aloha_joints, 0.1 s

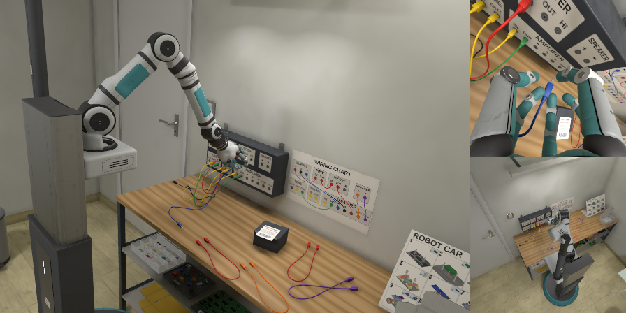R joints 15 37 115 -24 -16 116, 683 -135 1043, 68 -6 -73, -21 -97 -11, 40, tips 0 -36 147, 35 -12 146, 21 30 147, 1 11 144, -8 -10 146. Torso joints 844. Base. Camera -532 -1284 1688, 68 65 -34, 72 -69 9
[0.259, 0.649, 2.009, -0.420, -0.280, 2.021, 0.25, 0.000, -0.036, 0.147, 0.035, -0.012, 0.146, 0.021, 0.030, 0.147, 0.001, 0.011, 0.144, -0.008, -0.010, 0.146, 0.844, 0.000, 0.000, 0.000]

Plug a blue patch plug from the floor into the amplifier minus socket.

[0.275, 0.808, 1.919, -0.471, -0.433, 2.103, 0.16, 0.000, -0.036, 0.147, 0.034, -0.011, 0.146, 0.021, 0.030, 0.146, -0.002, 0.000, 0.140, -0.001, 0.002, 0.140, 0.844, 0.000, 0.000, 0.000]
